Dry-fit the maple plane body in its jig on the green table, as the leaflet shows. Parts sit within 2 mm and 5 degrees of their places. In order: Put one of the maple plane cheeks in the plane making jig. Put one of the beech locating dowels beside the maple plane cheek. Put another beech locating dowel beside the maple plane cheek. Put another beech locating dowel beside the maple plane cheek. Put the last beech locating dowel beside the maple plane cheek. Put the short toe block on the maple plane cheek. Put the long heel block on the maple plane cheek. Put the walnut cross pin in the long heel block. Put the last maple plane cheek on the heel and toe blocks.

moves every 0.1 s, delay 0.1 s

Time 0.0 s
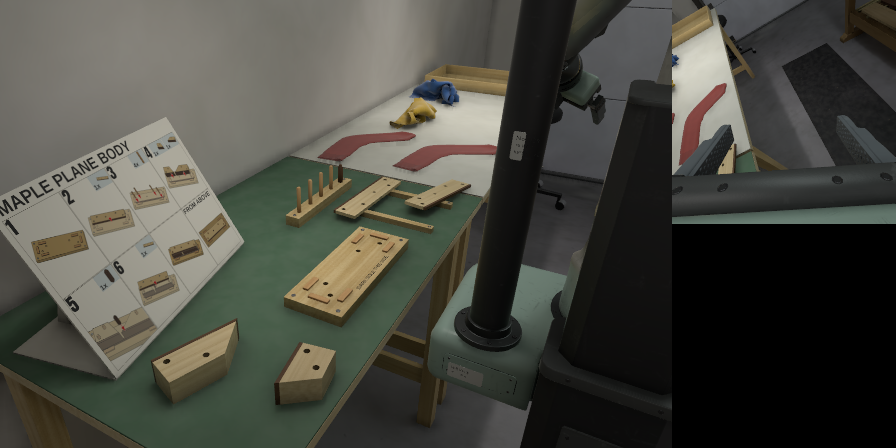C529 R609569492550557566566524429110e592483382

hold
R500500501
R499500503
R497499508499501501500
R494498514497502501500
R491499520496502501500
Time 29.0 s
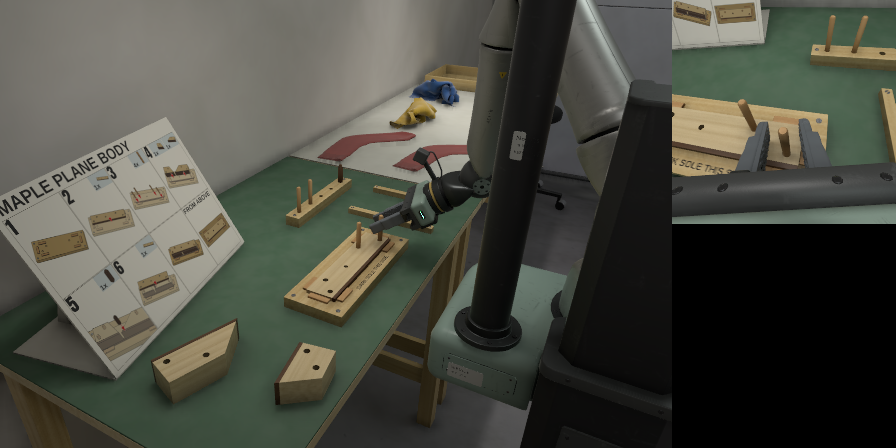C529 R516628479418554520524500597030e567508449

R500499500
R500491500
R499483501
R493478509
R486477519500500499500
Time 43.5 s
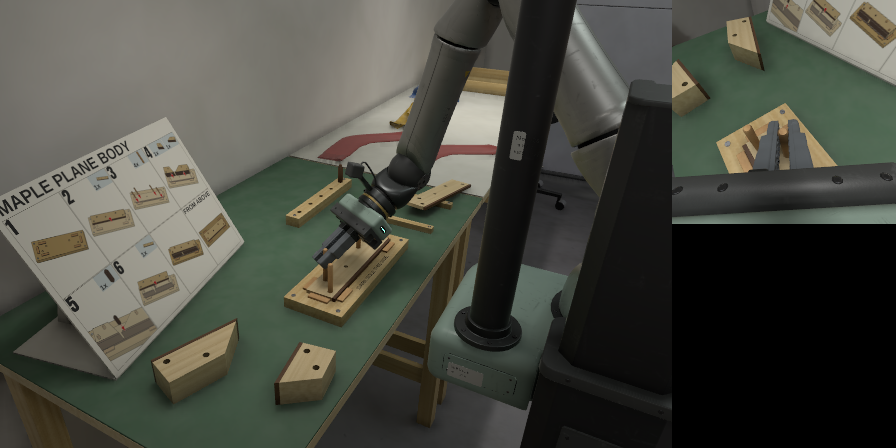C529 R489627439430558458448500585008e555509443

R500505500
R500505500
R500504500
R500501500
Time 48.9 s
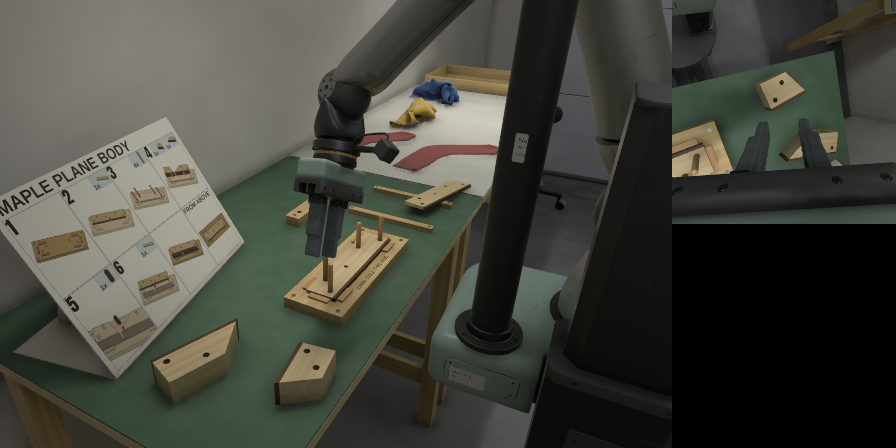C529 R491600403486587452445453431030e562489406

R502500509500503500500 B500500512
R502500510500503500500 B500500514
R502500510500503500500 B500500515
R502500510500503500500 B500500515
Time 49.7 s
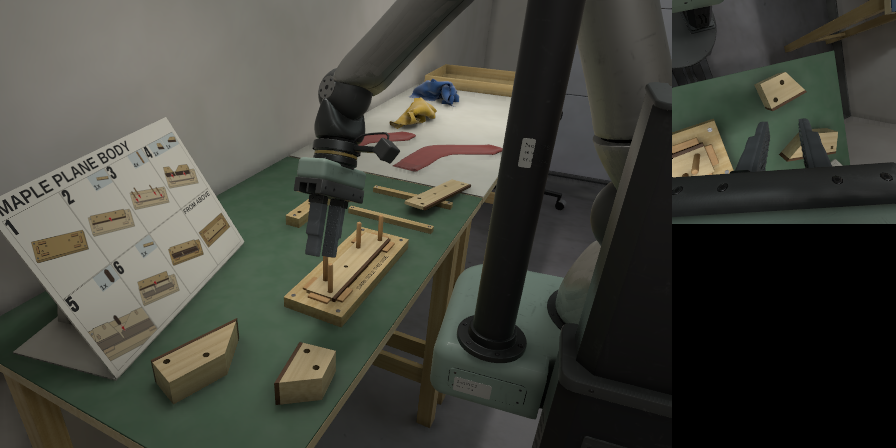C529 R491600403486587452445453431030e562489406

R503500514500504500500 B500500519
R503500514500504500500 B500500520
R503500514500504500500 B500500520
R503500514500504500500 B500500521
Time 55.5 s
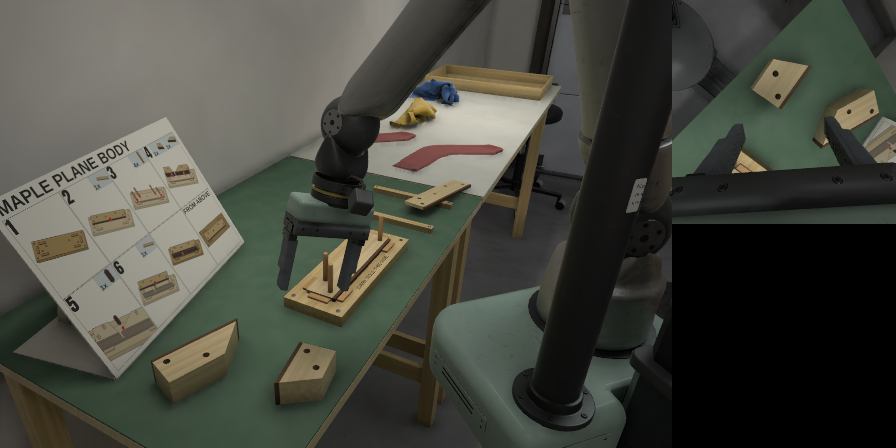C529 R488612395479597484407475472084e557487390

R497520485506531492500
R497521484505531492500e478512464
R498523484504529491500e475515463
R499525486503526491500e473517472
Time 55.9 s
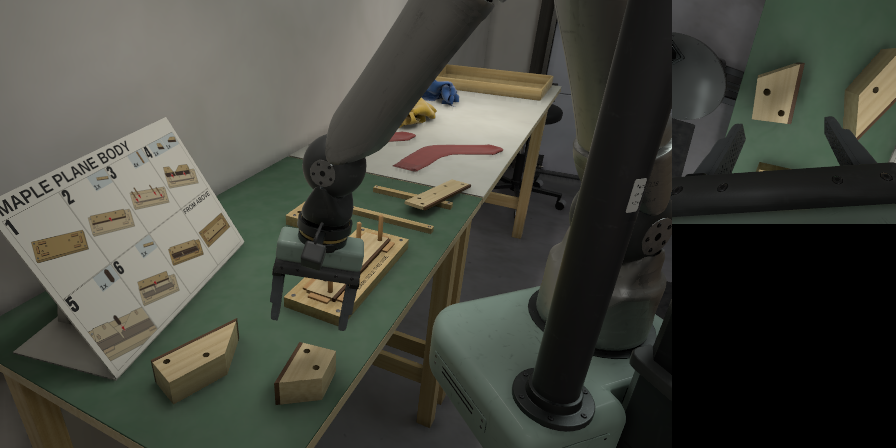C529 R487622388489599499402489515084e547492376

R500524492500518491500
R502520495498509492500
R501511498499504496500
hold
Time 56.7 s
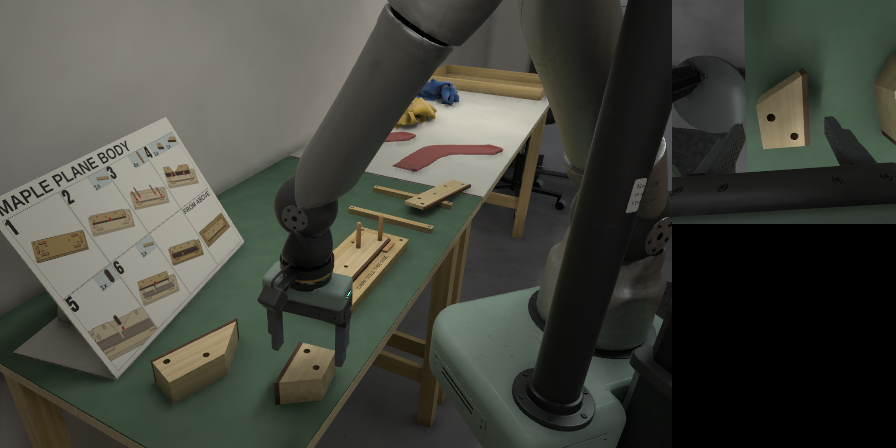C529 R487631385500600500406500533084e537498372

R499518501
R500515500500499500500
R500509500
hold
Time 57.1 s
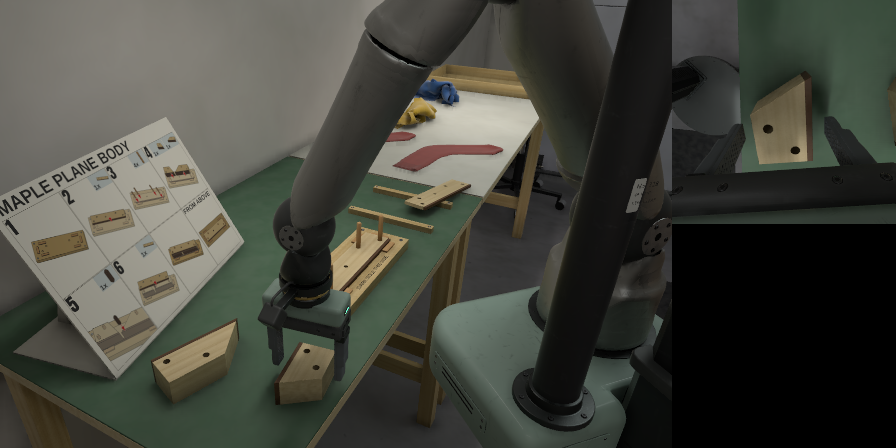C529 R487638385501600500405501532084e532502372

hold
hold
R500500500500500500460
R500500500500500500460
R500500500500500500460
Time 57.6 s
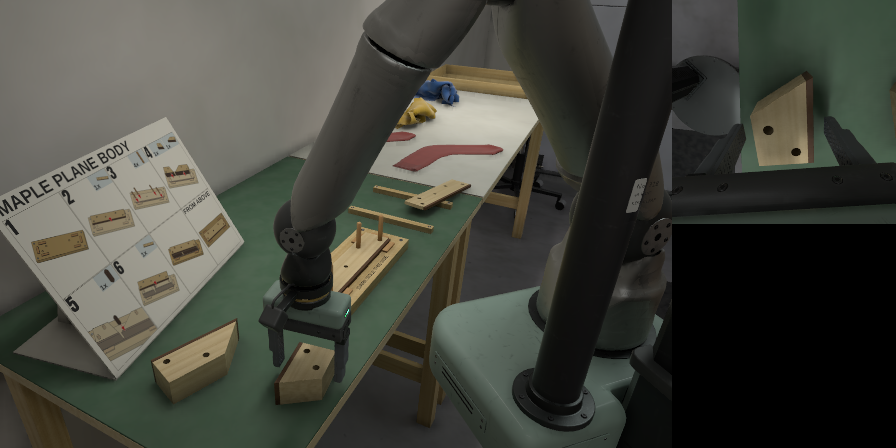C529 R487638385501600500405501532058e532502372

R500500500500500500490
R500494500500500500490
R500484501500500500490
R501478505500493500500
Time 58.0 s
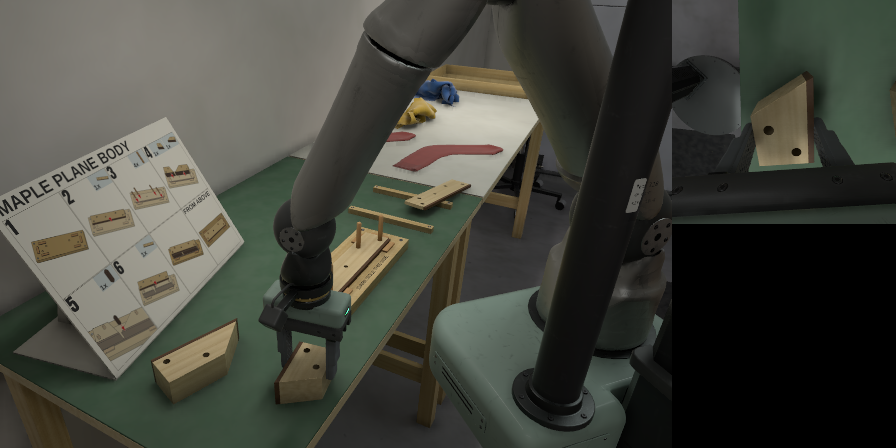C529 R487636385501600500405501532057e534500372

R501477511500482500500
R502480516500474500500
R502484518500471500500
R502488519500470500500
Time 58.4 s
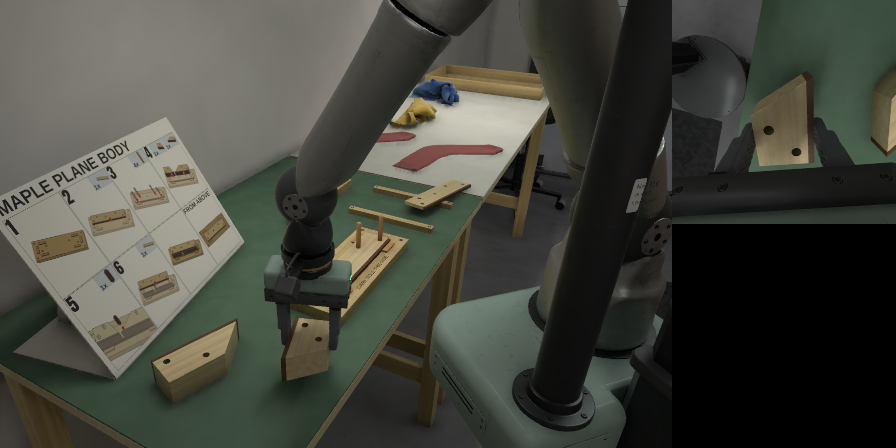C529 R488627391500600500400500502057e541495379

R502490519500470500500
R502490519500470500500
R502491518500470500500
R502492518500470500500
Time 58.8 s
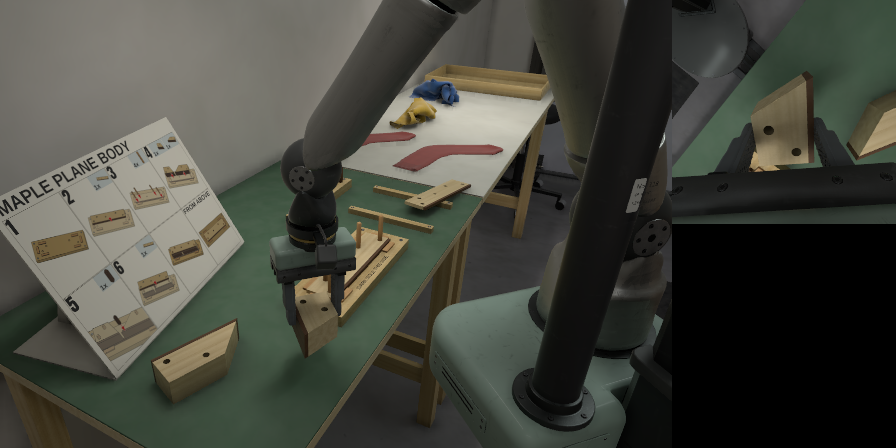C529 R489622399500600500410500457057e544492387

R502492519500470500500
R502492519500470500500
R502492518500470500500
R503492518500470500500
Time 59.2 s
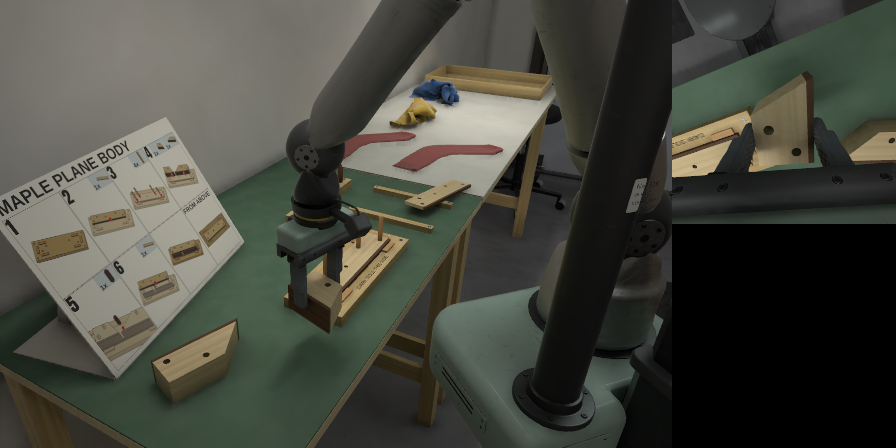C529 R490619407500600500439500421057e547491393

R503492519500470500500
R502492519500470500500
R502492518500470500500
R502492518500470500500
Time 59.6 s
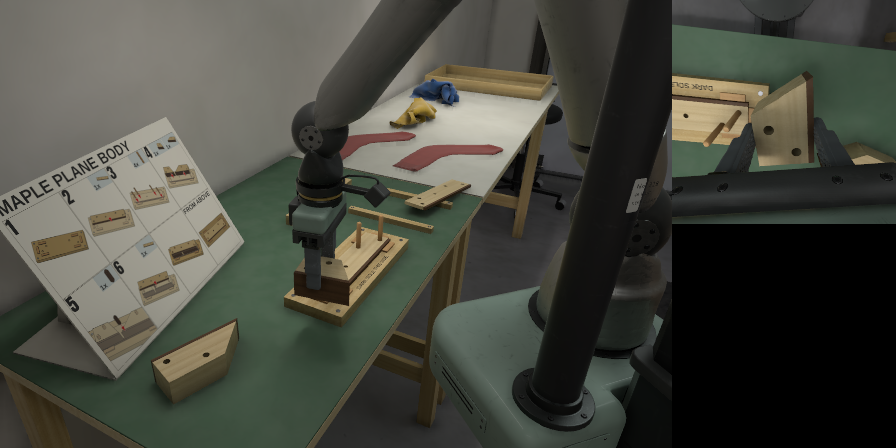C529 R491615416500600500481500402057e550490398

R502492519500470500500
R502492519500470500500e505499506
R502492518500470500500
R503493518500470500500
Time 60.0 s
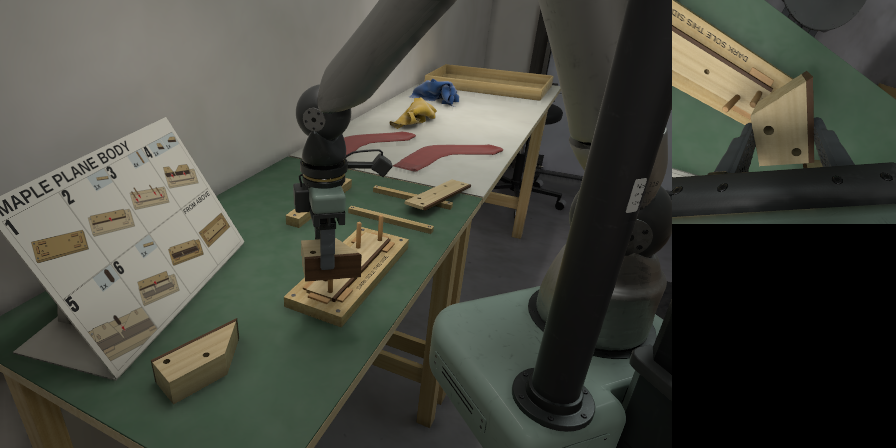C529 R492612424500600500528500404057e552489402

R503494519500470500500
R502495519500470500500
R502496518501470500500
R502499517500472500500
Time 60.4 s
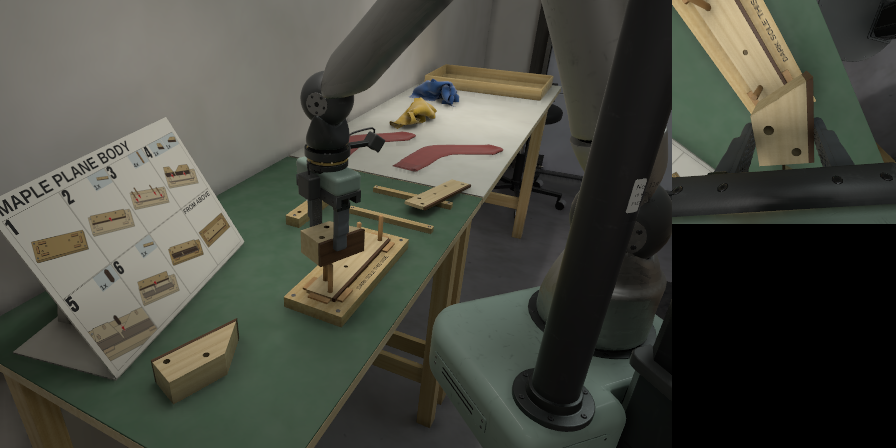C529 R493609432500600500568500427057e554489406

R502504514500476500500
R501510510500483500500
R500515504
R500513502
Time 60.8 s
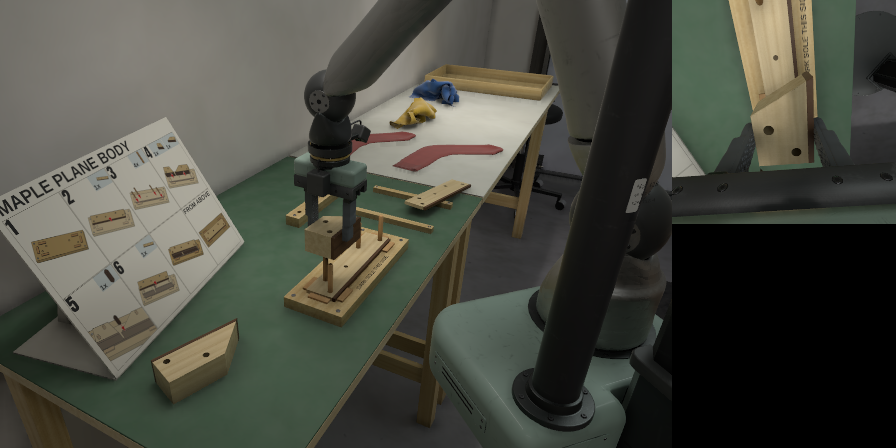C529 R494612438501600500587499452057e552491410

R500506500
hold
R500499500500499501500
hold
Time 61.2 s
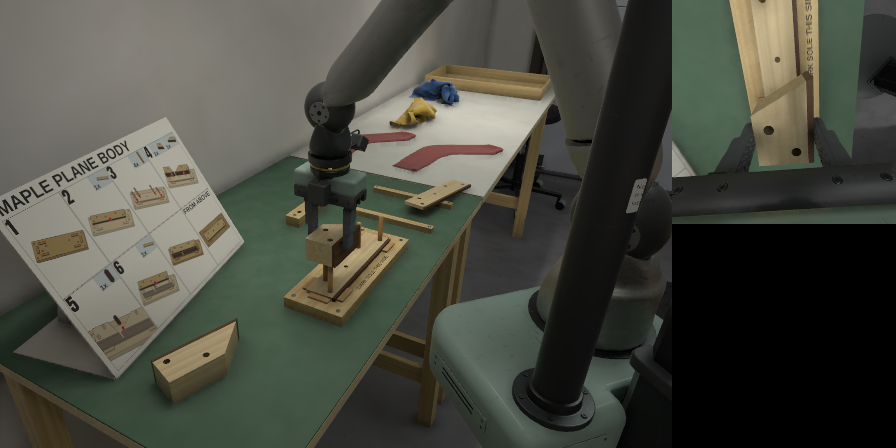C529 R494615438500600500588500452057e551491411

R500500500500500500500
R500501499
R500502499
R500503500
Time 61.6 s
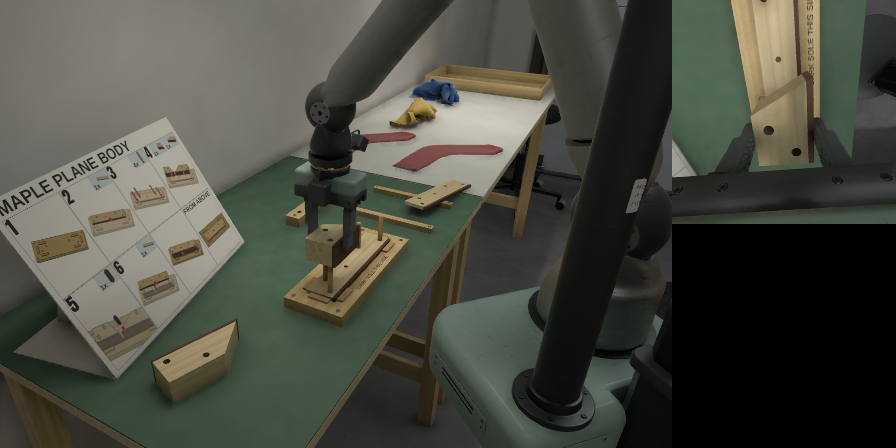C529 R494615438500600500588500452057e551491411

R500504500
R500505500
R500505500
R500505500
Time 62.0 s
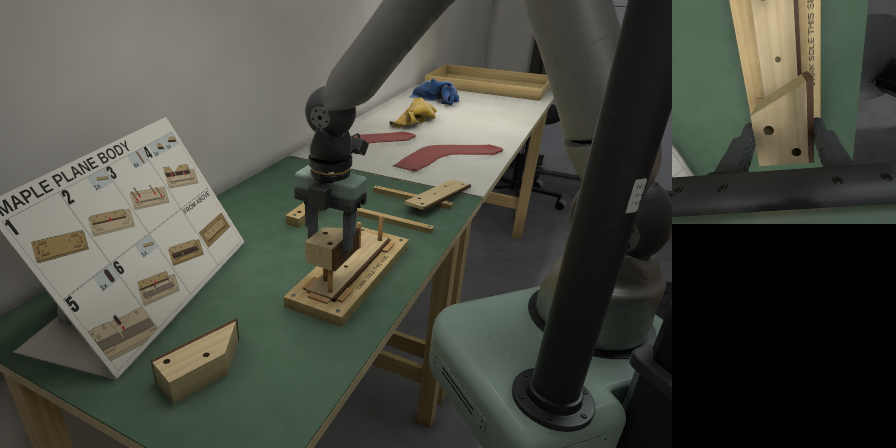C529 R494617438500600500588500452057e550492412

R501505500
R500505500
R500505500
R500505500
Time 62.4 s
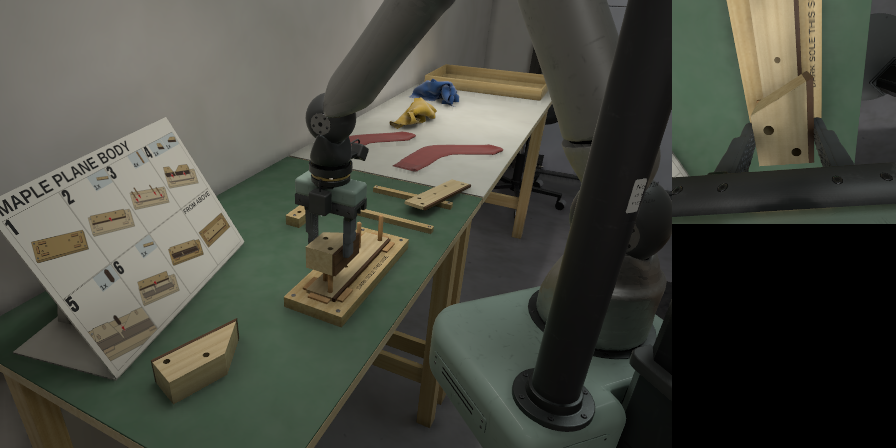C529 R494619438500600500588500452057e548493413

R500505500
R500505500
R500505500
R500505500
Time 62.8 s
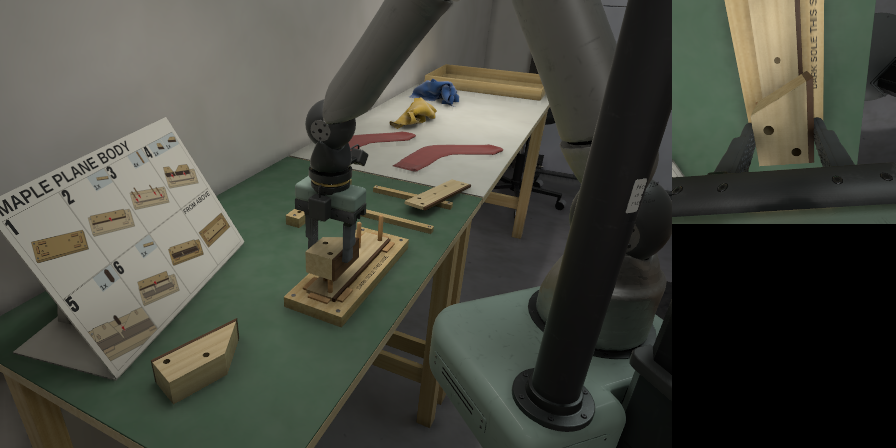C529 R494622438500600500588500452057e547494414

R500505500
R500504500
R500504500
R500505500
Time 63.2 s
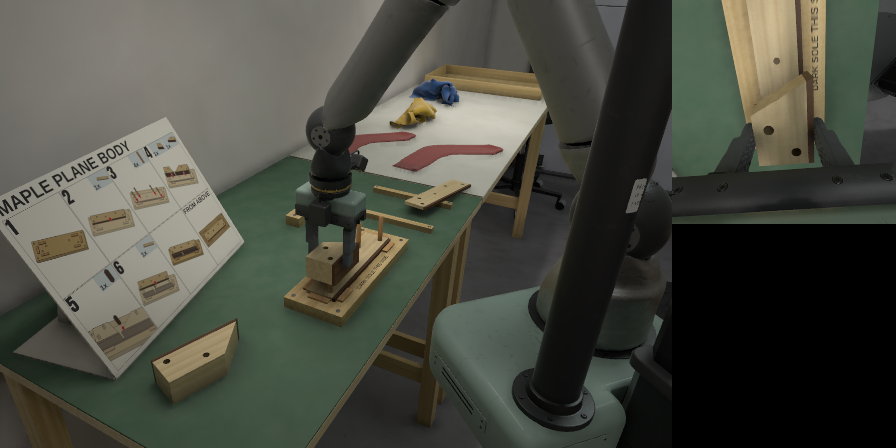C529 R494624438500600500588500452057e545495414

R500505500
R500505500
R500505500
R500505500
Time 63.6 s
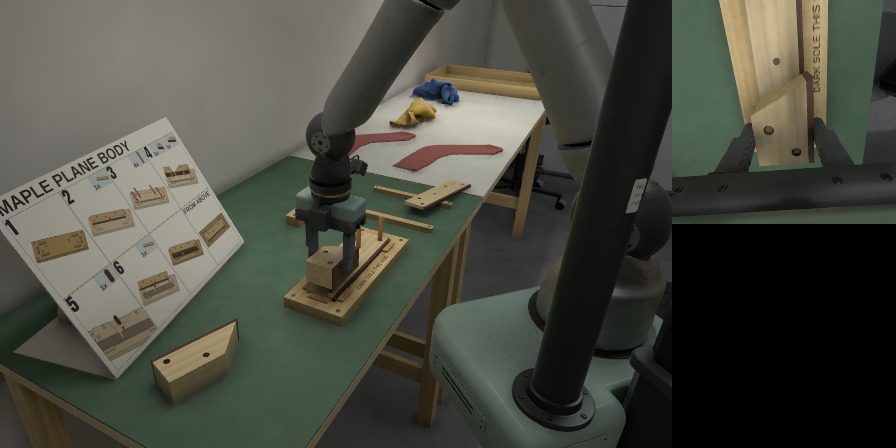C529 R494627438500600500588500452057e543496415

R500505500
R500505500
R500505500
R500505500
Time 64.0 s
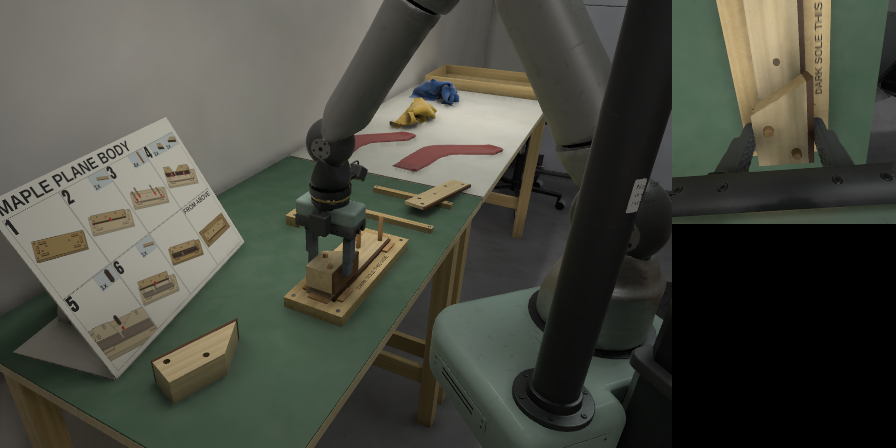C529 R494629438500600500588500452057e542497416

R500505500e494502498
R500503500e496501497
R500501500
hold
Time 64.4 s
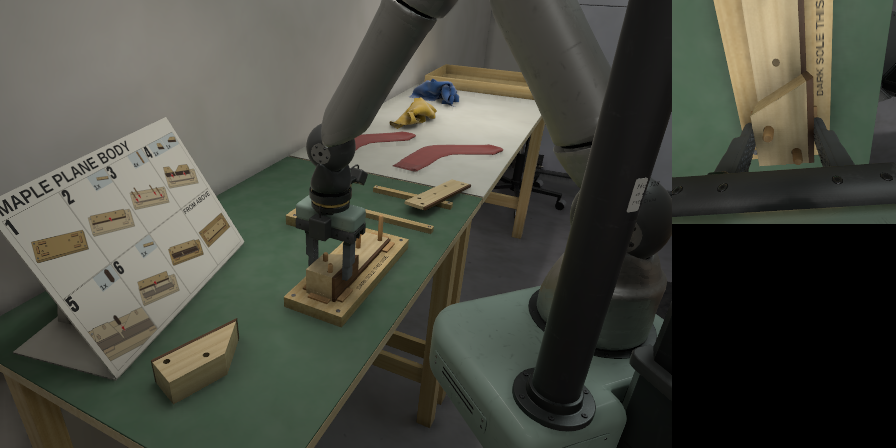C529 R494630438500600500588500452057e541497415

hold
R500500500
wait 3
R500500500500500500527
hold
hold
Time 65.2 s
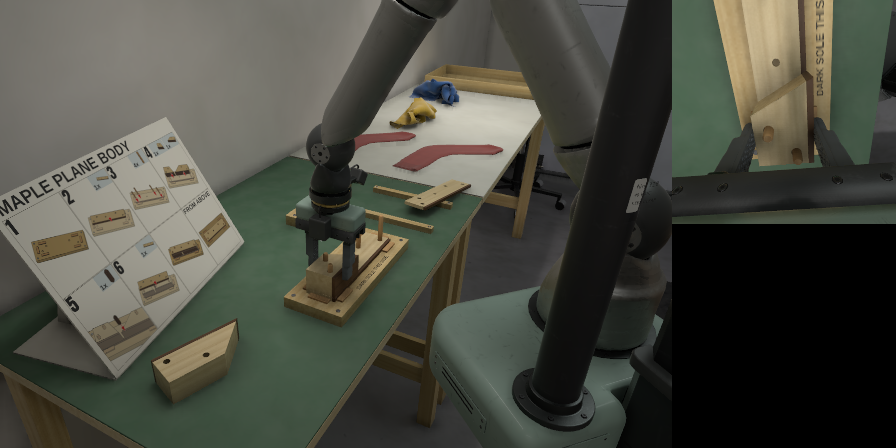C529 R494630438500600500588500452078e541497415

hold
R500497500
R500489500
R496481495500501500500
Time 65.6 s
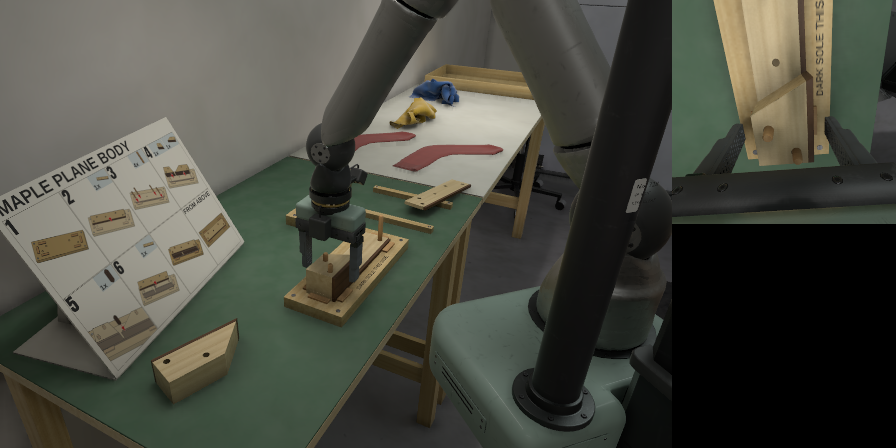C529 R494629438500600500588500452084e542496415

R486480485500503500500
R476484476500504500500
R470491470500506499500
R467497466500507500500
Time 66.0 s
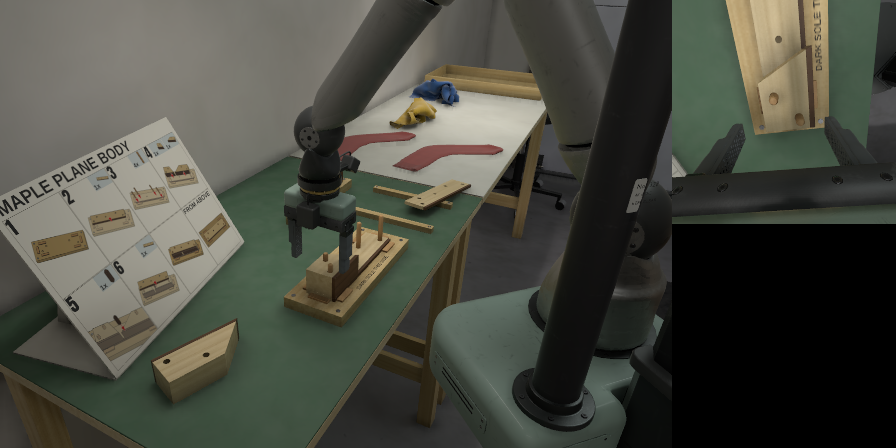C529 R487621430500600500585500448084e542495409

R466501464500506500500
R465502465500506500500
R465502465500507500500
R465501465500507501500e479512481
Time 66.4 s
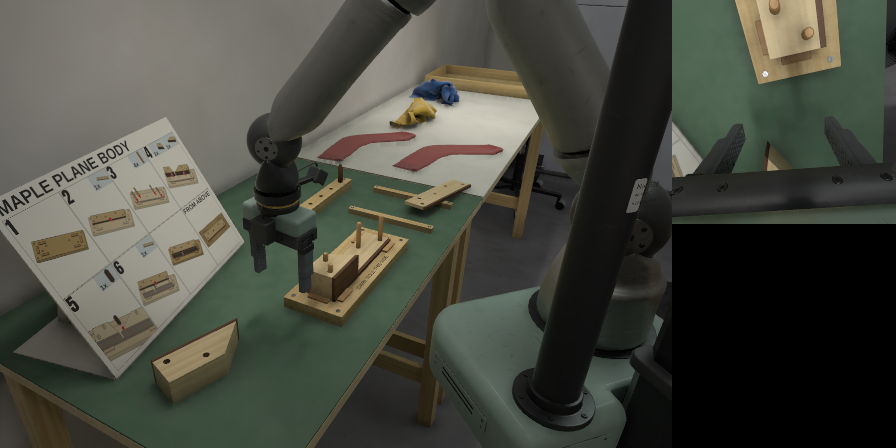C529 R471622415501600500579500439084e532500402

R466501465499507501500e480513481
R466502465499507500500
R467504467500506500500
R470506469500505500500
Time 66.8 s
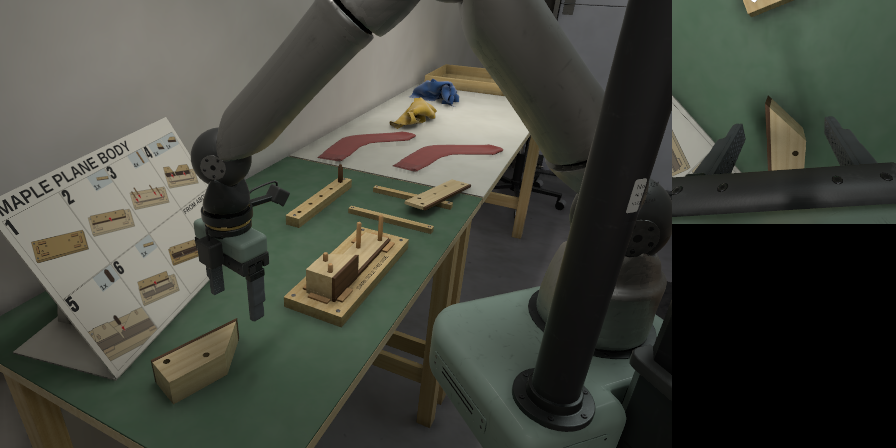C529 R456622399501600500572499431084e523506394

R475509474500505500500
R480513480500504501500
R489516489500502501500
R496515496
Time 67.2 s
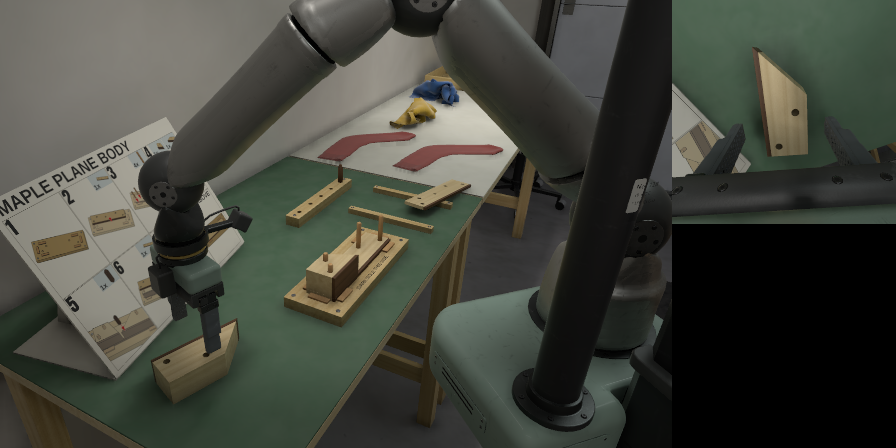C529 R445627389500600500568500426084e516513389

R499508500
hold
hold
R500500500
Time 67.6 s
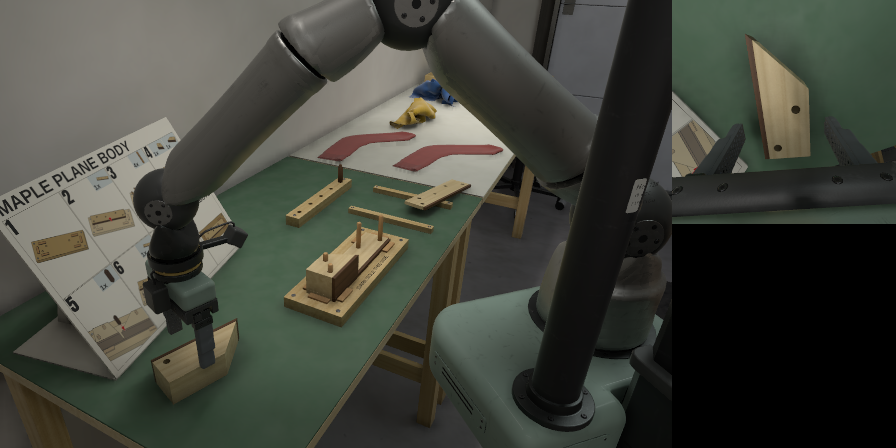C529 R445630388500600500567500426084e515514389

R500503500
R500510500
R500515500
R500517500
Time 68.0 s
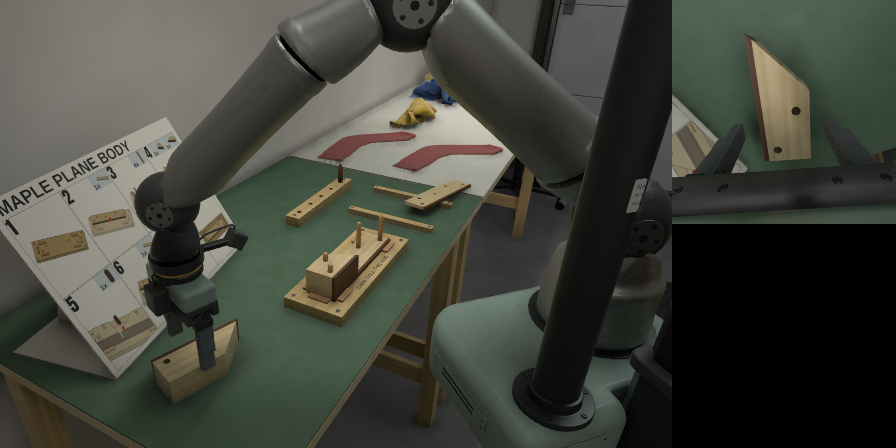C529 R445633388500600500567500426084e513516390

R501514500
R500507500
hold
R500500500
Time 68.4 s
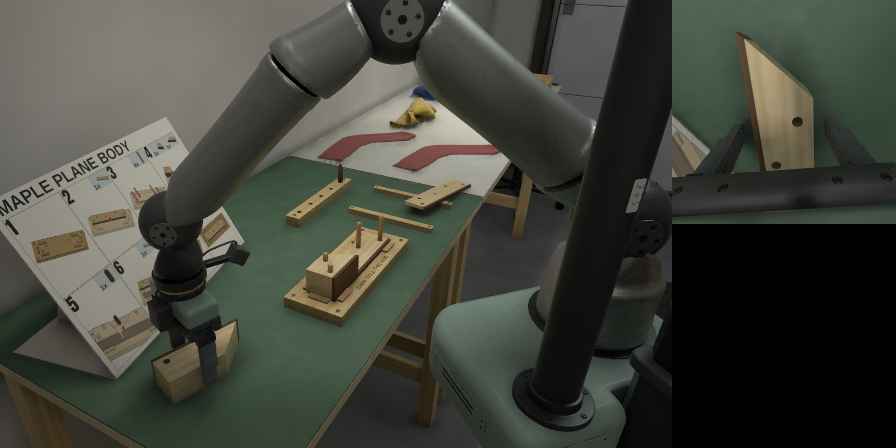C529 R445638388500600500567500426084e512518390

hold
R500500500500500500460
R500500500500500500460
R500500500500500500460
R500500500500500500490
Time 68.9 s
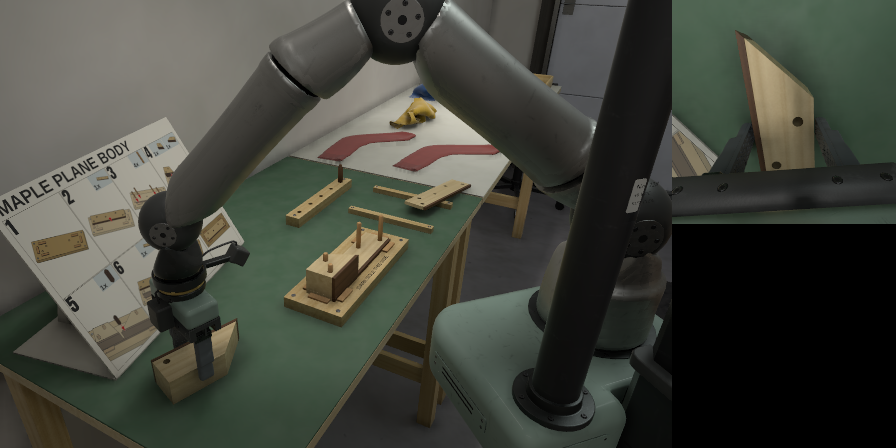C529 R445638388500600500567500426057e512518390

R500496500500500500490
R500487500500501500490
R502476502500502500500
R505465507500506500500
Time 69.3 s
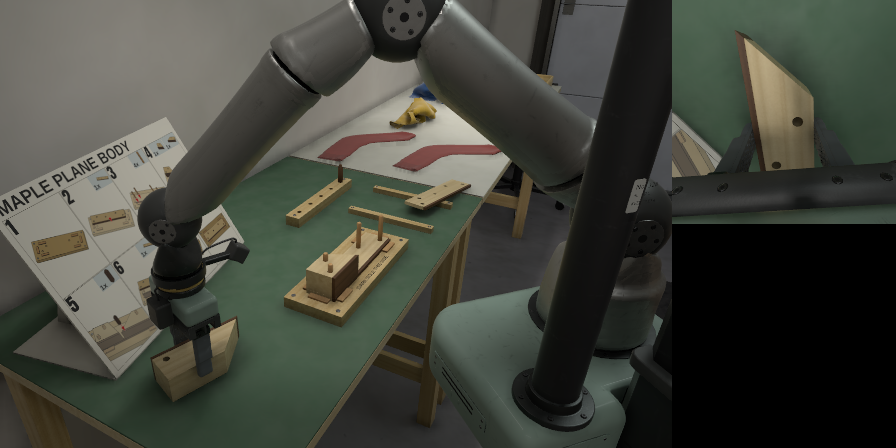C529 R445634388500600500567500425057e514515390

R510462514500513500500
R517467521500521500500e523477500
R522476527500526499500
R524485529500528499500
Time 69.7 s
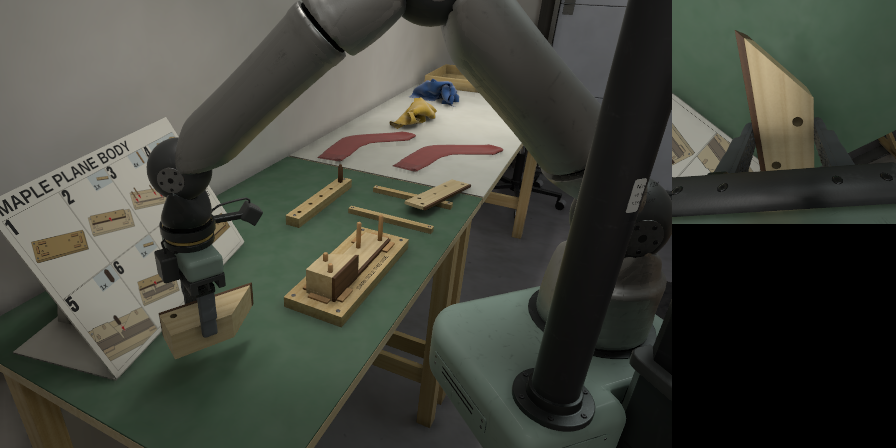C529 R451619396500600500546500411057e524505391

R525492531500529500500
R525495531500529500500
R524495531500529499500
R524495530500529499500
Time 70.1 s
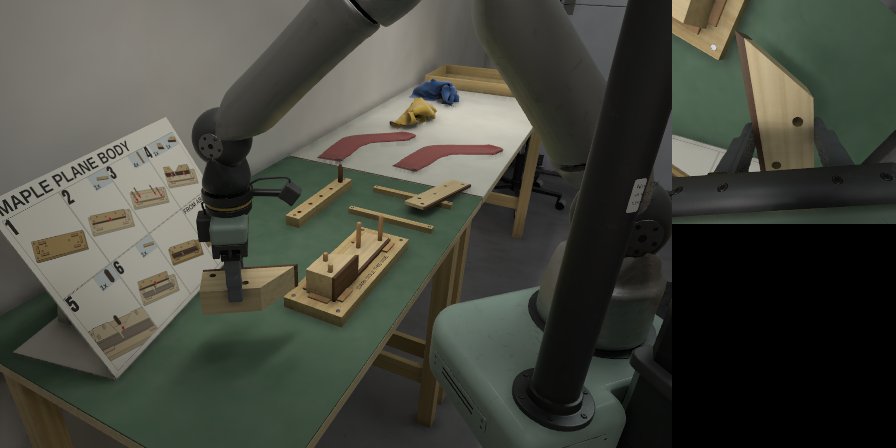C529 R462616409500600500503500400057e531500393

R524495530501529500500
R525496531501529500500
R524496531500529500500
R524495531500529500500e509495502
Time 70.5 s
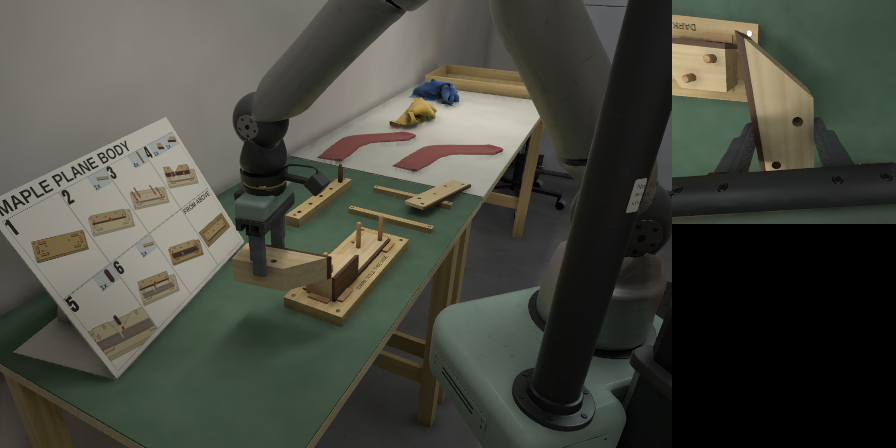C529 R473614423500600500459500409057e537496395

R525495530500529499500
R524496529500529500500
R524496531500529500500
R524495531500529499500
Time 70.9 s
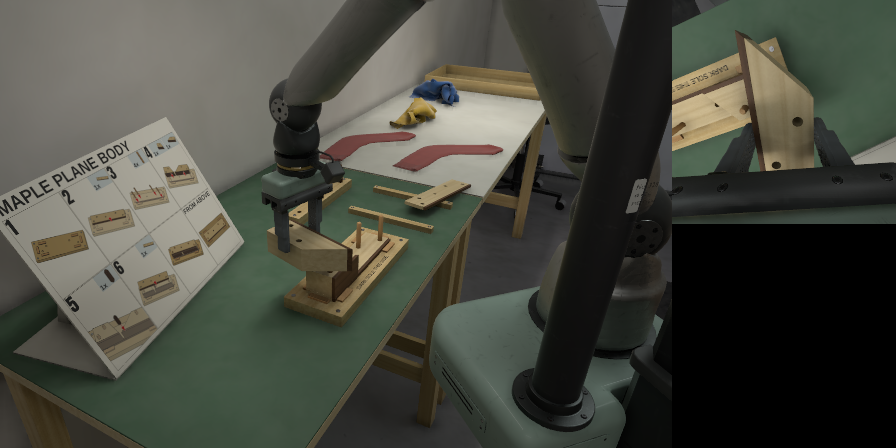C529 R484612436499600500423500437057e540494397

R524495530500529499500
R524495530500529500500
R525496531500529500500
R525496531500529500500
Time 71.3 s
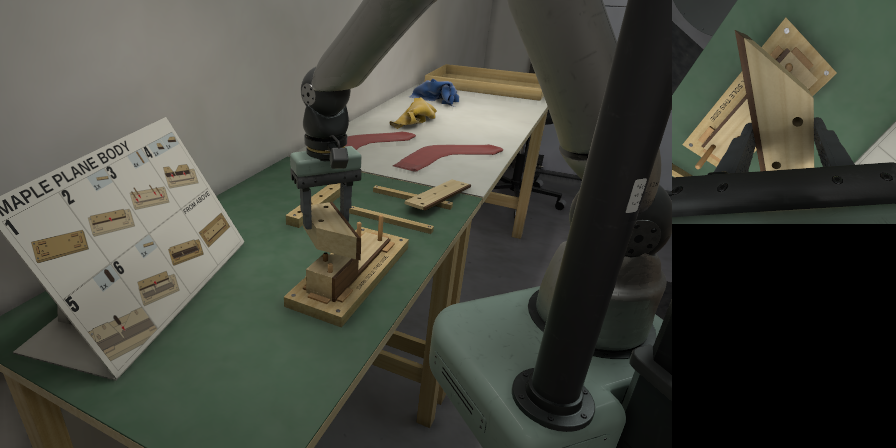C529 R495610450500600500403500477057e543493400

R524496530501528500500e499501505
R524496530501528500500e497502505
R524499529500528500500
R522503528500526500500
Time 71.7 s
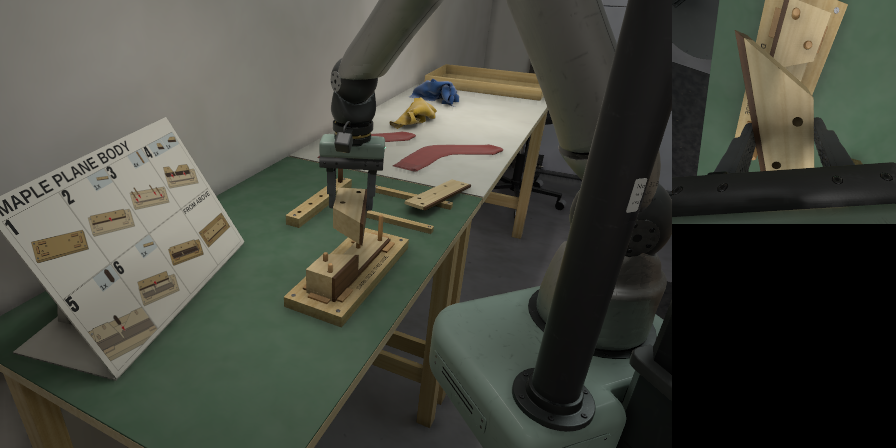C529 R506609463500600500402500522057e542494403

R517508523500521499500
R510513513500513499500
R505513505500506500500
R502507501
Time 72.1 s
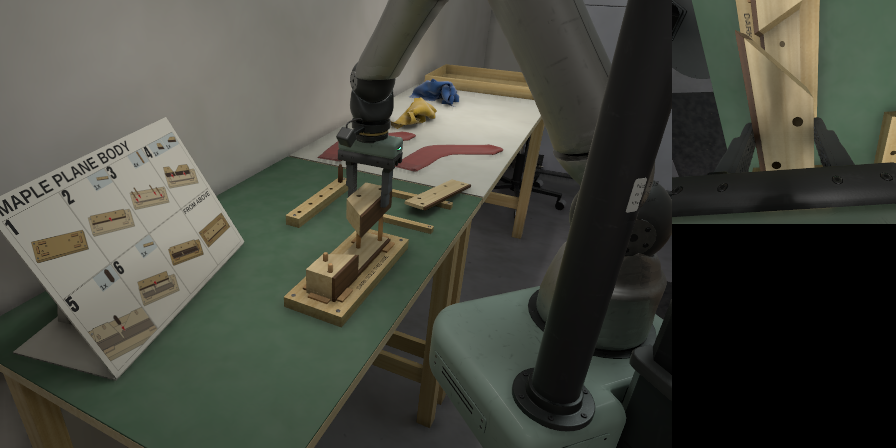C529 R513613472501600500412501547057e538497408

hold
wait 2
R500500500
R499502500
R499504500
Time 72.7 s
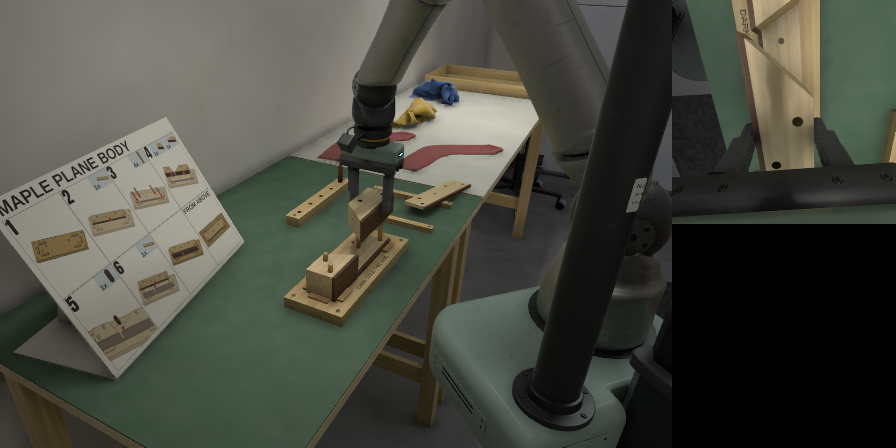C529 R513615472500600500412500548057e538497408

R500504500
R500504500
R500505500
R500505500
